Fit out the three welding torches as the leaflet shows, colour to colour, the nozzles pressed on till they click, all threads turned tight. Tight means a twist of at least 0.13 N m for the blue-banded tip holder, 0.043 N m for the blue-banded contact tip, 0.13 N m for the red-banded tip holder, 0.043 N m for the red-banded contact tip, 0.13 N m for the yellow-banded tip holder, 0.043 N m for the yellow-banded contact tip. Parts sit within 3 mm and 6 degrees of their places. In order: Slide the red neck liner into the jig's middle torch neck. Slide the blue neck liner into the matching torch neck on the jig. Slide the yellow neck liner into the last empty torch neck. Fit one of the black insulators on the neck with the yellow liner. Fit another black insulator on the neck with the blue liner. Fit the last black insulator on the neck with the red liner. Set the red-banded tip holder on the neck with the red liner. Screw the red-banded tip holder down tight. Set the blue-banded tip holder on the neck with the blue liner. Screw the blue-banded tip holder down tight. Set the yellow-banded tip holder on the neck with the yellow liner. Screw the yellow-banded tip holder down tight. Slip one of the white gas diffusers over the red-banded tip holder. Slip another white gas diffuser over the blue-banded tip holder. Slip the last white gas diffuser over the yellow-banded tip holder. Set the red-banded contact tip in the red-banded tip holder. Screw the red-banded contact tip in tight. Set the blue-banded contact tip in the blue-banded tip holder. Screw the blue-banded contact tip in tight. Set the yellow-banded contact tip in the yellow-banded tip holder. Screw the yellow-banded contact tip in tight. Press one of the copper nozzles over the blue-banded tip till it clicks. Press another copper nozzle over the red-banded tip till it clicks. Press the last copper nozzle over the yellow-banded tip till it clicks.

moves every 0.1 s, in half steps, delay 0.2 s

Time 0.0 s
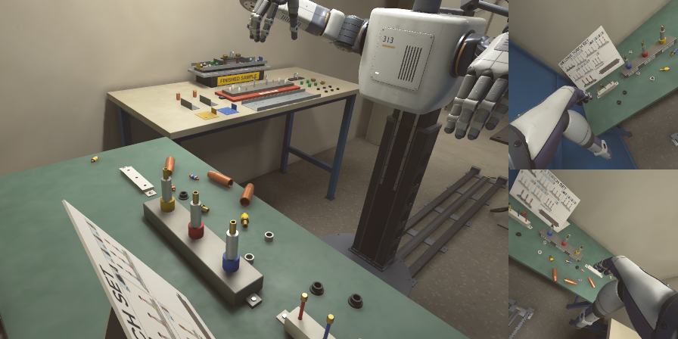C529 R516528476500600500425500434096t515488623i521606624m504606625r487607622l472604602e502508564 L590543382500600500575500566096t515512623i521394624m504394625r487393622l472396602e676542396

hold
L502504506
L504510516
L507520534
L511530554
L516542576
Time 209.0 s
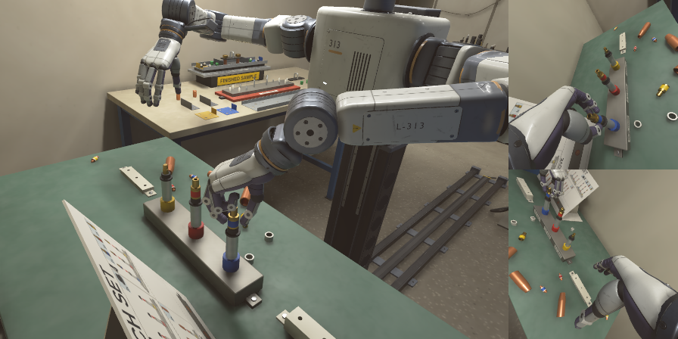C529 R448568467500600500468500405096t515488623i521606624m504606625r487607622l472604602e467536570 L498588369500600500598500479020t515471624i524436625m506436625r490459562l478460556e600523349

L498502500500418500500r500500502l500500502
L498500500500410500500
L498500500500400500500
L498498502500388500500l501500501e410494522
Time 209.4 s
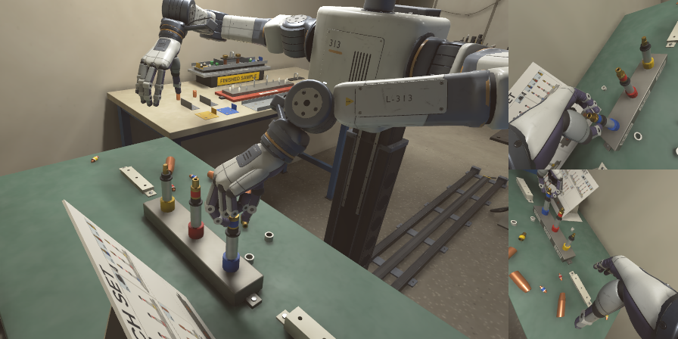C529 R448568467500600500468500405096t515488623i521606624m504606625r487607622l472604602e467536570 L498588369500600500595500531020t515471624i524435625m506436625r490459565l478461558e598521350

L496500502500384500500
L498500500498384498500e397496536
L498502500500384496500
L498500500500382496500e401504548
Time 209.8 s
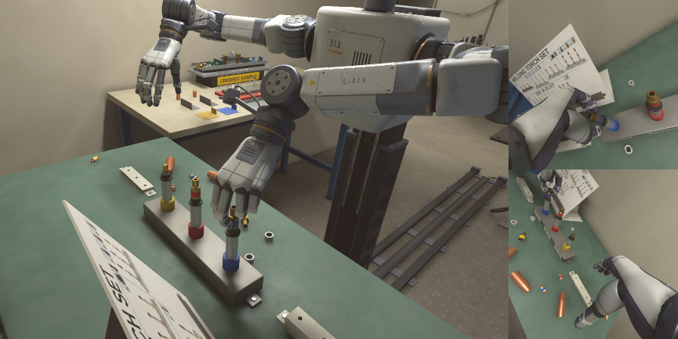C529 R448568467500600500468500405096t515488623i521606624m504606625r487607622l472604602e467536570 L497588369499600501549500587020t515471624i524435625m506436625r490459566l479461559e583520353

L500502502500384496500e409478556
L500500502500388498500e419454562
L500498500500404498500e439468551
L500498500500428498500
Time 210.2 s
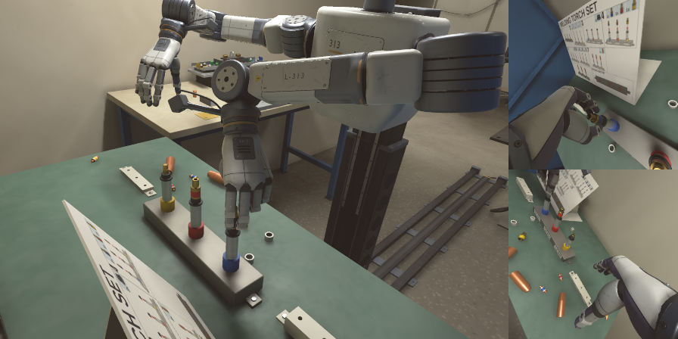C529 R448568467500600500468500405096t515488623i521606624m504606625r487607622l472604602e467536570 L497588369500600500470500595020t515471624i524435625m506436625r490459566l479461559e564520362

L500500500500462498500
hold
L500500500502498500500
hold
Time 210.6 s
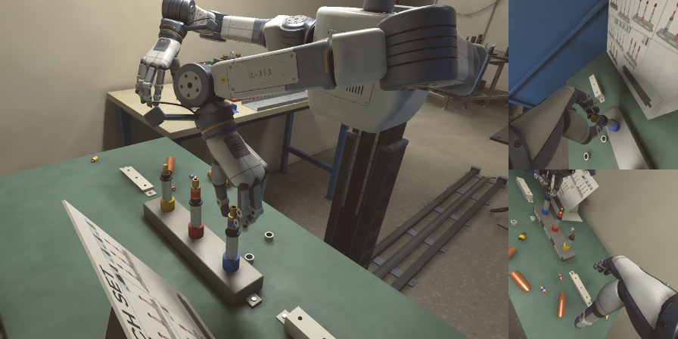C529 R447568467500600500468500405096t515488623i521606624m504606625r487607622l472604602e467536570 L497588369500600500427500568020t515471624i524435625m506436625r490459566l479461559e555517370

L500500500500500500500
Lt500496500i500505500m500504500
L500500498
L500498498500502500500i500505500m500504500
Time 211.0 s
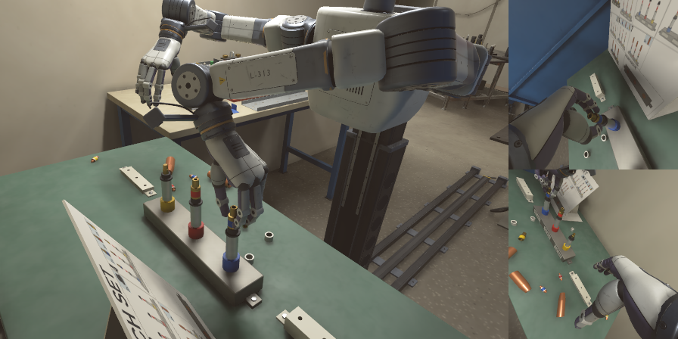C529 R448568467500600500468500405096t515488623i521606624m504606625r487607622l472604602e467536570 L497588369500600500426500567020t515471624i524435625m506436625r490459566l479461559e555517370

L500498500500504500500t500497500i499503500
L500500500500508500500t501498500m500501500
L500500500500520500500t501493498i499504498m500503498r500500498l500500499
L500500500500538500500t501489496i499506497m500505497r500500497l500500497
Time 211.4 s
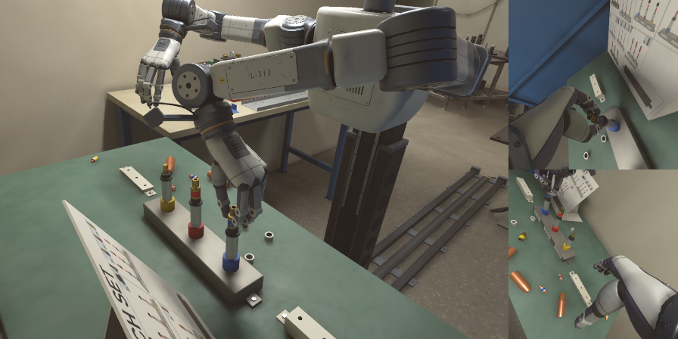C529 R448568467500600500468500405096t515488623i521606624m504606625r487607622l472604602e467536570 L497588369500600500427500568014t515468624i524439626m506439625r490459566l479461559e555517370

L502500500500562500500e530474483
L502500500500586500500t501489496i499507498m499505498r500500497
L502498500500604502500r500500497l501499498
L502498500500614502500t500489497l501499498e577474460
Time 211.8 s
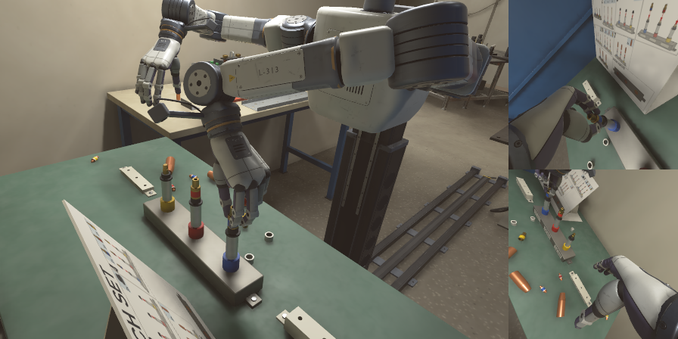C529 R447568467500600500468500405096t515488623i521606624m504606625r487607622l472604602e467536570 L497588369500600500447500585012t515467624i524440625m507440624r490459563l479460557e558514368

L502498500500618500500m500504499r500500497l501499498
L502498500500618500500l500500498e595488460
L502500500502618500500
L502500500502616500500r500499497l500500498e599506466
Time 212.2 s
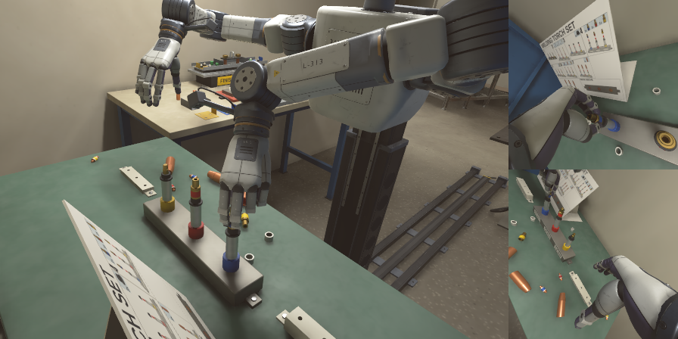C529 R448568467500600500468500405096t515488623i521606624m504606625r487607622l472604602e467536570 L497588369500600500521500598011t516467624i524440625m506440624r490459560l479459554e572509360

L502500498500606502500
L502500500500596502500e560494489
L502500500502584500500t499490497m500505498r499499499l500499499
L500500498502572500500
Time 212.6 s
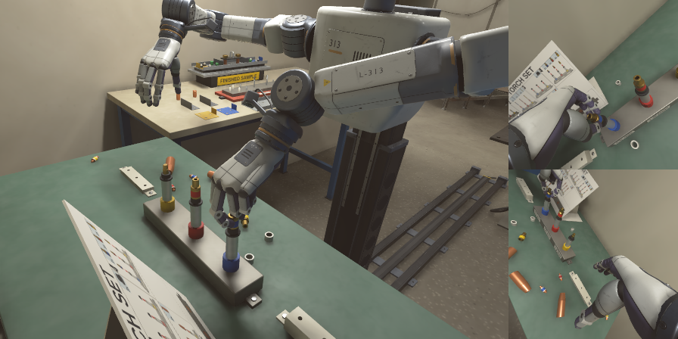C529 R448568467500600500468500405096t515488623i521606624m504606625r487607622l472604602e467536570 L497588369501600499585499553011t515466624i524440625m506440625r490459557l479459552e591510353

L500500498502566502500
L500498498502564502500e518546486
L500500498500566500500e514578482
L500500498500570500500e504594484
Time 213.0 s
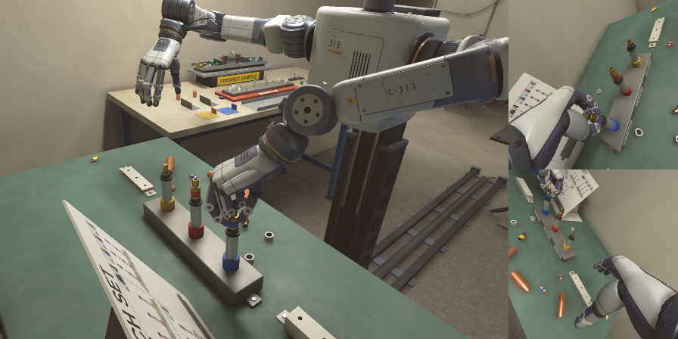C529 R447568467500600500468500405096t515488623i521606624m504606625r487607622l472604602e467536570 L498588369501600499600499502011t515466624i524441625m506440625r490458556l478458551e597510352

L500498498500576502500e492596490
Re500498500 L500498498500586502500e468588499
L498500498500600500500
L498500498500610500500
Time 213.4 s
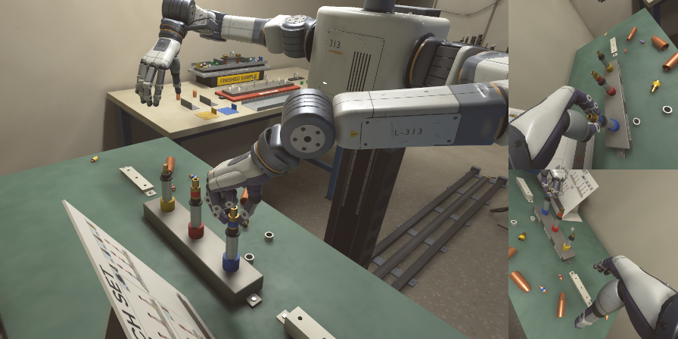C529 R448568467500600500468500405096t515488623i521606624m504606625r487607622l472604602e467536570 L498588369500600500589499455011t515466624i524441625m506440625r490458556l478458551e598527349

L498500498500616500500
L498500500500610500500e395506536
L498500500498592500500e407488536
L498498500498564500500
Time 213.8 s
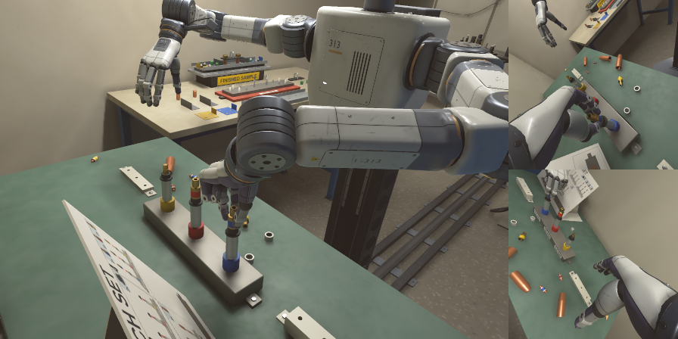C529 R448568467500600500468500405096t515488623i521606624m504606625r487607622l472604602e467536570 L498588368500600500535500406011t515466624i524441625m506440625r490458556l478458551e583538352

hold
L500500500498510498500
hold
hold
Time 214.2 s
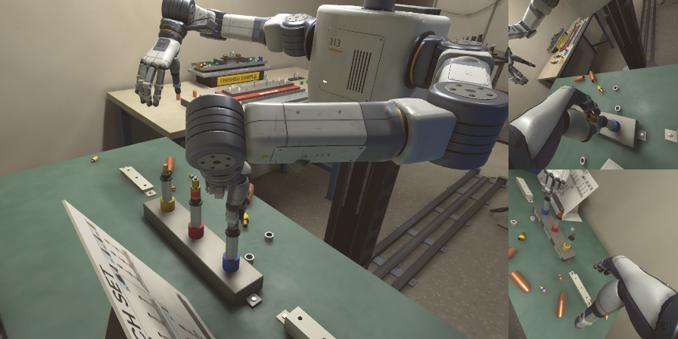C529 R447568467500600500468500405096t515488623i521606624m504606625r487607622l472604602e467535570 L497588369499600501489501401011t515466624i524441625m506440625r490458556l478458551e570537358

L498498500498498500500t500494498i499503499m500502499
L498498500498496500500t500501500i500500501m500501500
L500500500500480500500t500502500i500498500m500498500
L500500500500460500500t500503500i500497500m500497500e540496481
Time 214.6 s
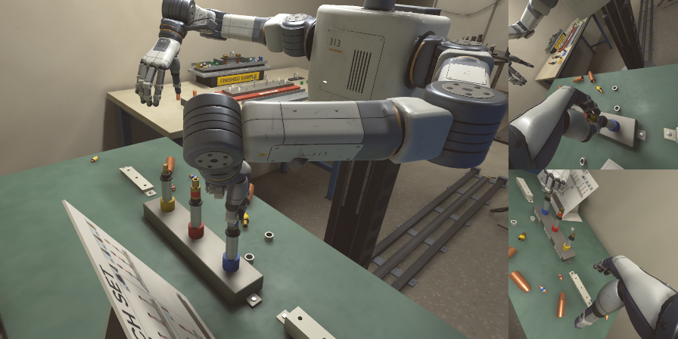C529 R448568467500600500468500405096t515488623i521606624m504606625r487607622l472604602e467535571 L497588369500600500489500401011t515467624i524441625m506440625r490458556l478458551e569536358

L500500500500428500500
L502500498500402500500e597492464
Re498504498 L504500498500386500500i500498500m500499500r500500503l500501501
L504498500500386502500m500499500r500501504l501502505e600472474
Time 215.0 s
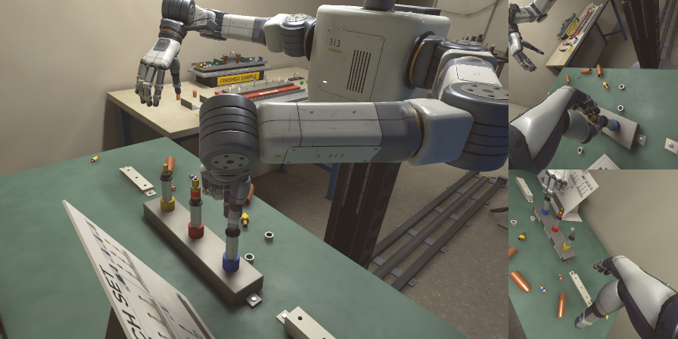C529 R447568467500600500468500405096t515488623i521606624m504606625r487607622l472604602e467535571 L497588369500600500508500400016t515469624i524438625m506438625r490458556l478458551e577536355

Re500504496 L502498504500398502500e578456486
L500498504500408502500r501503504l500500503
L500502502500416502500r501502503l500500503e534448499
L500500500500424502500t500501501r500501503
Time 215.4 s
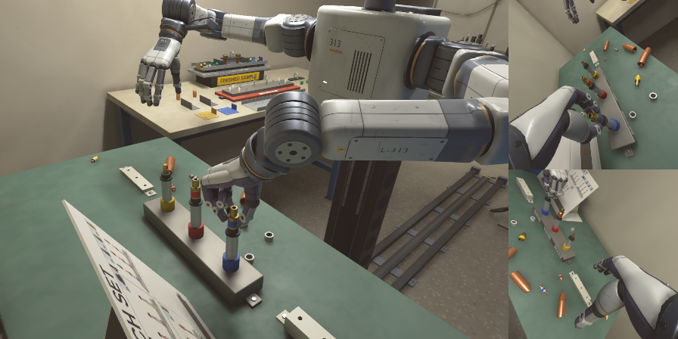C529 R448568467500600500468500405096t515488623i521606624m504606625r487607622l472604602e467535571 L498588368501600499580499440019t515470624i524436626m506436625r490459560l479460555e595530349

L500500502502428500500r500500502
L500500502502428500500r500500502l500500502e498486502
L500500502500424500500
L500500500500418500500r500499501
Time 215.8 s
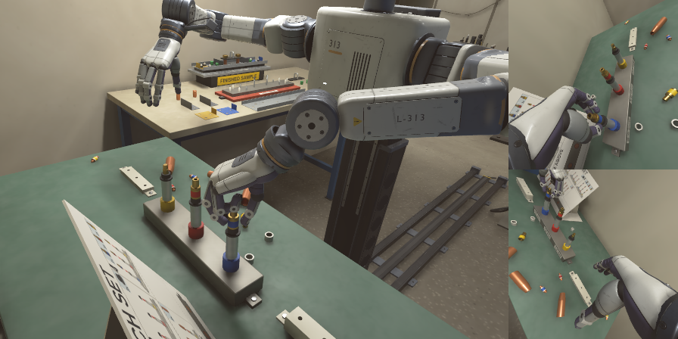C529 R448568467500600500468500405096t515488623i521606624m504606625r487607622l472604602e467536570 L498588369500600500600500491020t515471625i524436626m506436625r490461564l478460558e600521350

L498498500498410500500r500499501
L496500500500398500500l501501500
L496500502500388500500
L498500500500384500500e401498528
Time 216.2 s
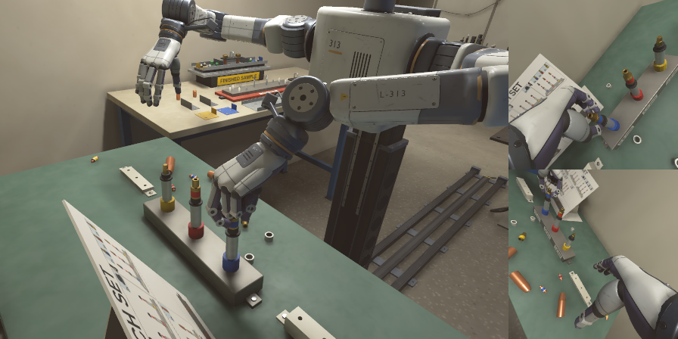C529 R448568467500600500468500405096t515488623i521606624m504606625r487607622l472604602e467536570 L498588369500600500589500545020t515471625i524436626m506436625r490460565l478460559e596520350

L498502500498384498500
L498500500498384496500e397504542
L500500502500384496500e405502546
L500502502502382496500e409476556
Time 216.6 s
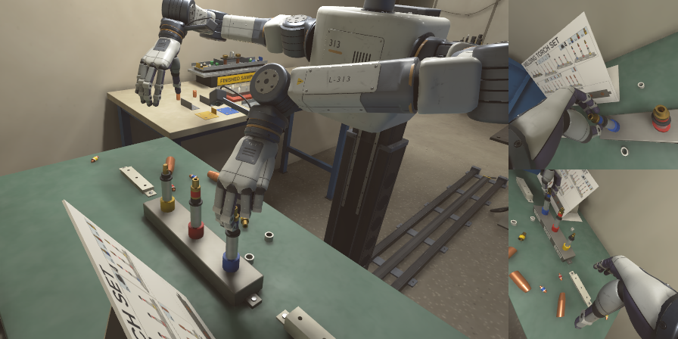C529 R447568467500600500468500405096t515488623i521606624m504606625r487607622l472604602e467535570 L497588369499600500530500595020t515471625i524436626m506436625r491460565l479461559e578521355

L500502502500388498500e417458562
L498498500500406498500e437470551
L498496500500430498500
L500500500502460498500
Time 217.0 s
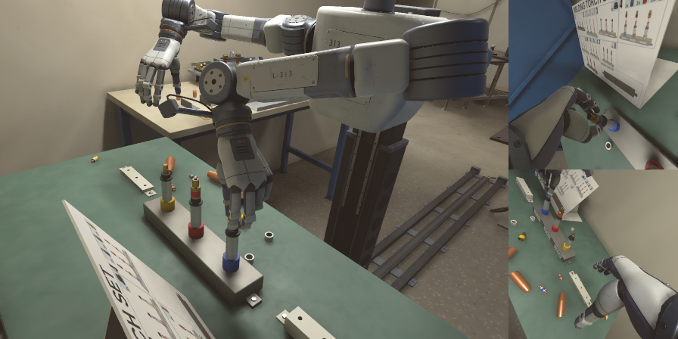C529 R447568467500600500468500405096t515488623i521606624m504606625r487607622l472604602e467535570 L497588369499600500452500588020t515471625i524436626m506436625r491460565l479461559e560517365

L502502500
L502500500
hold
hold
